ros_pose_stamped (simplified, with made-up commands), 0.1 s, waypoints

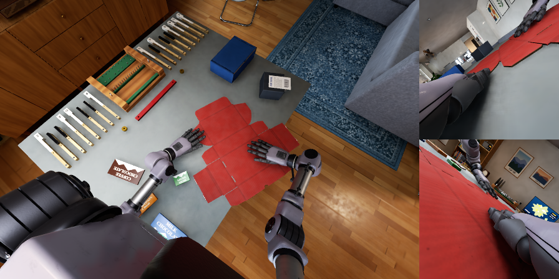R 494 -112 710, -2 34 -94, -9 94 34, 33, tips 55 104 74, 31 146 93, 5 157 97, -20 147 94, -44 123 85. L 336 231 711, 34 -9 -94, -91 23 -35, 31, tips 55 -104 75, 30 -145 95, 5 -156 98, -20 -147 95, -44 -122 85. Base. Camera 204 29 1523, 26 17 -95, 55 -84 0
right_pose: {position: {x: 0.4935, y: -0.1119, z: 0.7105}, orientation: {x: 0.048, y: -0.984, z: -0.172, w: 0.004}}
right_gripper: {position: 0.0328}
right_thumb: {thumb_x: 0.0552, thumb_y: 0.1040, thumb_z: 0.0743}
right_index: {index_x: 0.0307, index_y: 0.1463, index_z: 0.0930}
right_middle: {middle_x: 0.0050, middle_y: 0.1573, middle_z: 0.0971}
right_ring: {ring_x: -0.0204, ring_y: 0.1471, ring_z: 0.0939}
right_little: {little_x: -0.0444, little_y: 0.1227, little_z: 0.0850}
left_pose: {position: {x: 0.3361, y: 0.2309, z: 0.7110}, orientation: {x: -0.602, y: 0.778, z: -0.142, w: 0.109}}
left_gripper: {position: 0.0314}
left_thumb: {thumb_x: 0.0553, thumb_y: -0.1040, thumb_z: 0.0746}
left_index: {index_x: 0.0305, index_y: -0.1448, index_z: 0.0952}
left_middle: {middle_x: 0.0050, middle_y: -0.1559, middle_z: 0.0985}
left_ring: {ring_x: -0.0203, ring_y: -0.1465, ring_z: 0.0953}
left_little: {little_x: -0.0443, little_y: -0.1220, little_z: 0.0849}
base: {forward: 0.0000, left: 0.0000, turn_left: 0.000}

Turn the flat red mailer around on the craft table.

right_pose: {position: {x: 0.4727, y: -0.1299, z: 0.7040}, orientation: {x: 0.001, y: -0.988, z: -0.155, w: -0.001}}
right_gripper: {position: 0.0175}
right_thumb: {thumb_x: 0.0553, thumb_y: 0.1040, thumb_z: 0.0743}
right_index: {index_x: 0.0301, index_y: 0.1426, index_z: 0.0974}
right_middle: {middle_x: 0.0050, middle_y: 0.1510, middle_z: 0.1044}
right_ring: {ring_x: -0.0196, ring_y: 0.1441, ring_z: 0.0975}
right_little: {little_x: -0.0434, little_y: 0.1195, little_z: 0.0882}
left_pose: {position: {x: 0.3690, y: 0.2308, z: 0.7022}, orientation: {x: -0.554, y: 0.818, z: -0.131, w: 0.085}}
left_gripper: {position: 0.0168}
left_thumb: {thumb_x: 0.0564, thumb_y: -0.1035, thumb_z: 0.0746}
left_index: {index_x: 0.0305, index_y: -0.1407, index_z: 0.0989}
left_middle: {middle_x: 0.0050, middle_y: -0.1525, middle_z: 0.1031}
left_ring: {ring_x: -0.0197, ring_y: -0.1445, ring_z: 0.0981}
left_little: {little_x: -0.0445, little_y: -0.1219, little_z: 0.0849}
base: {forward: 0.0000, left: -0.0001, turn_left: 0.000}
